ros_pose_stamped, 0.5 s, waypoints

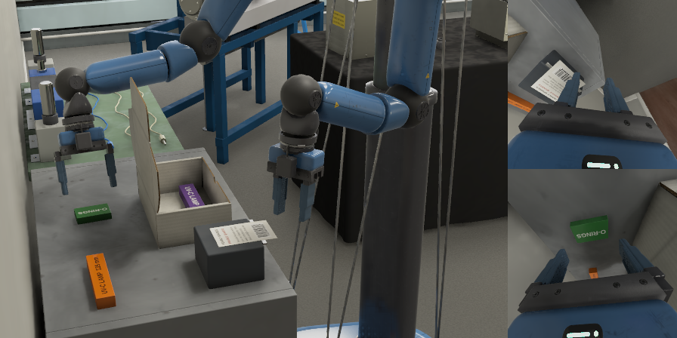R 649 -184 975, 11 39 -91, -96 28 0, 94. L 434 253 1019, 13 5 -99, -36 93 0, 45. Base. Camera 1271 1284 1701, -54 -74 -41, -80 60 -2
right_pose: {position: {x: 0.6492, y: -0.1839, z: 0.9746}, orientation: {x: -0.587, y: 0.783, z: 0.124, w: 0.165}}
right_gripper: {position: 0.0940}
left_pose: {position: {x: 0.4337, y: 0.2532, z: 1.0195}, orientation: {x: -0.182, y: 0.981, z: 0.012, w: 0.069}}
left_gripper: {position: 0.0450}
base: {forward: 0.0000, left: 0.0000, turn_left: 0.000}

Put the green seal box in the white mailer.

right_pose: {position: {x: 0.6522, y: -0.1753, z: 0.9211}, orientation: {x: -0.587, y: 0.783, z: 0.124, w: 0.165}}
left_pose: {position: {x: 0.4336, y: 0.2532, z: 1.0195}, orientation: {x: -0.182, y: 0.981, z: 0.013, w: 0.070}}
base: {forward: 0.0000, left: 0.0002, turn_left: 0.000}
